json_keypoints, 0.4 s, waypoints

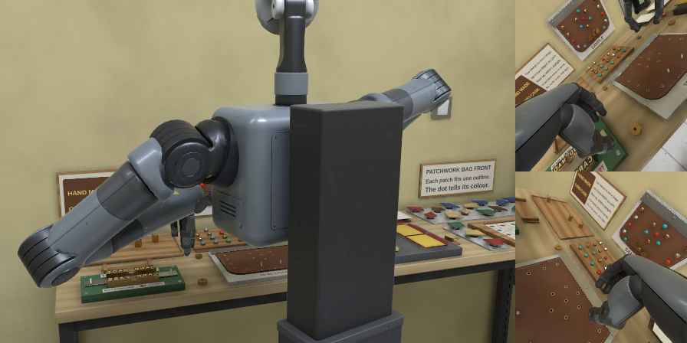R 450 -245 118, -1 8 -100, 98 19 1, 35, tips 17 21 123, 26 72 125, 6 72 124, -13 40 66. L 403 54 107, -1 -3 -100, -88 48 0, 36, tips 17 -20 123, 26 -73 124, 6 -73 124, -13 -40 67. Base. Camera -795 635 578, 82 -54 -21, -55 -83 0
{"right": {"points": [451.2, -254.8, 237.8, 423.5, -250.4, 117.9, 477.0, -240.0, 118.3], "thumb": [16.8, 21.2, 123.3], "index": [25.8, 72.4, 124.7], "middle": [5.6, 72.2, 124.3], "ring": [-13.1, 40.3, 65.9]}, "left": {"points": [404.4, 57.6, 226.7, 378.2, 67.7, 106.7, 427.2, 40.8, 106.8], "thumb": [16.9, -20.4, 123.4], "index": [25.9, -73.1, 124.5], "middle": [5.6, -72.6, 124.4], "ring": [-13.1, -40.3, 66.7]}, "base": [0.0, 0.0, 0.000]}

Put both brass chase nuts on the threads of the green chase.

{"right": {"points": [452.8, -357.1, 236.4, 425.9, -363.3, 116.3, 478.2, -342.2, 116.7], "thumb": [16.8, 20.1, 123.5], "index": [25.8, 73.3, 124.9], "middle": [5.6, 73.1, 124.5], "ring": [-13.1, 40.3, 66.1]}, "left": {"points": [389.7, 23.3, 177.6, 366.0, 38.9, 57.6, 413.5, 8.2, 57.5], "thumb": [17.0, -19.8, 123.6], "index": [25.9, -73.7, 124.7], "middle": [5.6, -72.8, 124.3], "ring": [-13.1, -40.1, 67.1]}, "base": [0.1, 0.0, -0.001]}
